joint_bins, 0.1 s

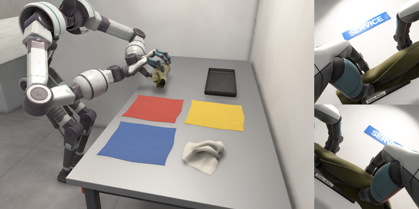R joints 63 51 -61 127 -48 -54 88, 719 -106 957, 89 14 -44, 42 16 89, 26, tips 21 34 154, 30 81 155, 6 80 155. L joints 86 46 -89 125 -47 -70 101, 723 35 958, 88 -19 -42, -42 7 -91, 25, tips 21 -34 153, 30 -79 154, 5 -80 154. Torso joints 405. Base. Camera 1040 -1446 1435, -22 87 -44, 97 24 0

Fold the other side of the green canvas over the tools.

124 126 127 123 106 128 140 24 128 128 128 128 128 128 128 128 128 125 127 127 123 112 126 134 19 128 128 128 128 128 128 128 128 128 129 128 128 128
